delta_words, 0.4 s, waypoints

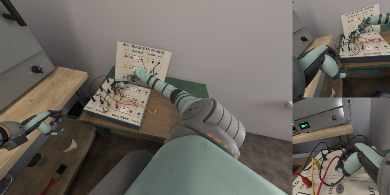R -151 492 411, -38 52 -76, -91 -4 42, 0, tips 15 30 90, 16 46 91, 5 37 62. L -261 383 143, 46 88 11, 24 0 -97, 11, tips 14 -22 90, 14 -57 92, 6 -36 62. Base. Head -46 46. Camera 608, 9 79 61, 99 -11 0

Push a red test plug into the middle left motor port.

R down 3 open 1t500507498i501494497m500500494 L right 0 close 1t500500500i500500500m500500500 E500500
